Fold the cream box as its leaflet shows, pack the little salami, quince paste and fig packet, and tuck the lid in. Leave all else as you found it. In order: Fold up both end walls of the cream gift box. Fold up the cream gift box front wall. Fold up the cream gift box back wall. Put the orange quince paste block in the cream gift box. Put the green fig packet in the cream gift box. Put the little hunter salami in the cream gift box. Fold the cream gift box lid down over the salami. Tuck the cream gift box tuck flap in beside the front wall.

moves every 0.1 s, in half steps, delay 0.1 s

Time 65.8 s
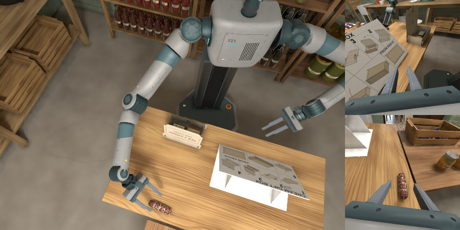C565 R485805270558571459442500418078e460743380 L632788358427564476468500595030e747724424

hold
hold
hold
hold
hold
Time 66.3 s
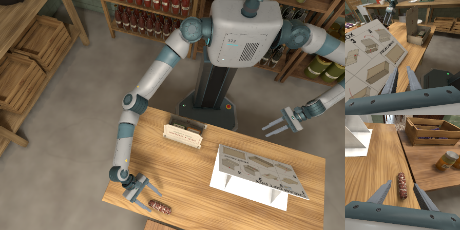C565 R485805269558571459442500418078e460743380 L633788358427564476469500595030e747724424

R511522493500502500500
R523546485500504500500
R532566478500506500500
R530568477500506500500
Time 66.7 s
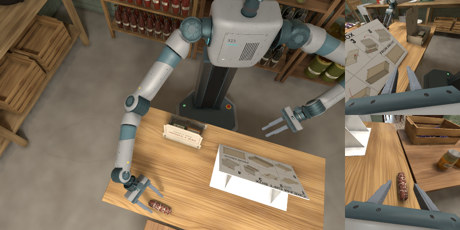C565 R487810268557571458441500419078e463744379 L633788358427564476468500595030e747724424

R524552481
R517534490
hold
R502504502
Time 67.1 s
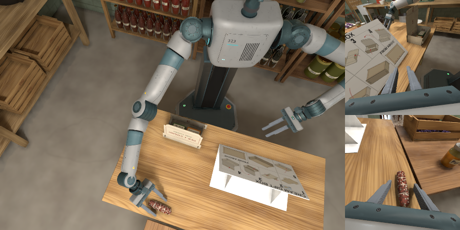C565 R491819264557571457439501420078e472746373 L633788357427564476469500595030e747724424

R500498502
R500498502500502500460
R500496502500502500460
R500498504500500500463
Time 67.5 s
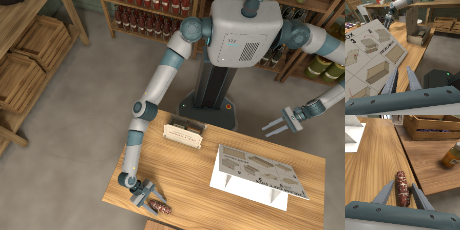C565 R491819264556571457439500421048e472747373 L633788358427564476469500595030e747724424

hold
hold
hold
R495454507
R490410515
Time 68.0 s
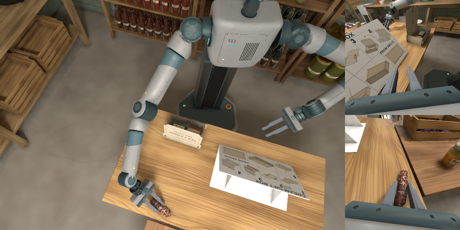C565 R491819264556571457439500421035e472747373 L633788358427564476469500595030e747724424

R490378533498496500500
R501382560500490500500
R518410589500484498500
R534438611500478498500
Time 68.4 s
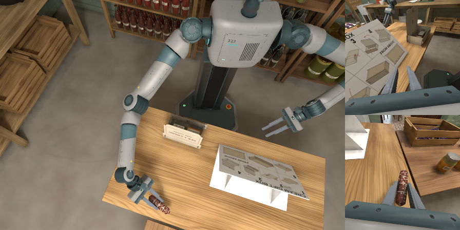C565 R490803269556571458440499420035e459744382 L632788358427564476469500595030e747724424

R546464626500472498500
R548474623500472498500
R534482589502480498500
R517490546
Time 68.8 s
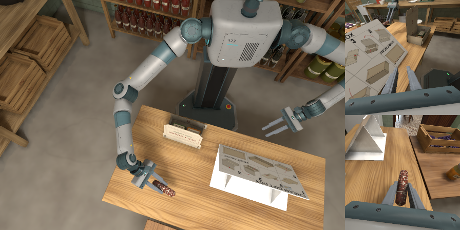C565 R497795288561571466452499412035e447742396 L633788358427564476469500595030e747724424

hold
R502498502500498498500
hold
hold
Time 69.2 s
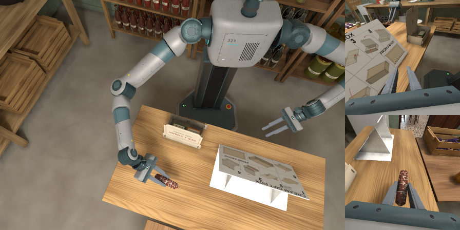C565 R499794294563571469456500410035e445742399 L633788358427564476468500595030e747724424

B499500499
B492498492
B480494480
R497496506 B465491466
